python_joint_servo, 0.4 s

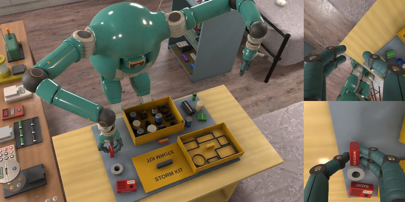R joints 121 77 -99 107 98 -71 -35, 514 -247 768, 0 0 -100, 2 100 0, 13, tips 0 -15 145, 12 16 146, -12 14 147. L joints 112 115 -71 109 -71 95 -28, 414 458 928, 0 0 -100, 64 -77 0, 32, tips 0 25 146, 12 -24 147, -12 -24 147. Torso joints 334. Base. Camera 1184 -361 1893, -59 26 -76, 37 93 3
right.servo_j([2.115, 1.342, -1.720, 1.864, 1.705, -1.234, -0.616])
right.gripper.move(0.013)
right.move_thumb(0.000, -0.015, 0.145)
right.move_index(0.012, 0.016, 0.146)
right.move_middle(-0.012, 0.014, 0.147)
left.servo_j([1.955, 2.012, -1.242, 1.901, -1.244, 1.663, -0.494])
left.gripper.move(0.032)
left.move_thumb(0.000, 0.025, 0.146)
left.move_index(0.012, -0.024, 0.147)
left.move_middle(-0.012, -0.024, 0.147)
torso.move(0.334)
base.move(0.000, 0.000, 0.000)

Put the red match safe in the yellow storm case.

right.servo_j([2.233, 1.312, -1.675, 1.915, 1.780, -1.344, -0.227])
right.gripper.move(0.000)
right.move_thumb(0.000, 0.000, 0.139)
right.move_index(0.012, 0.004, 0.142)
right.move_middle(-0.012, 0.001, 0.141)
left.servo_j([1.956, 2.012, -1.241, 1.900, -1.244, 1.664, -0.495])
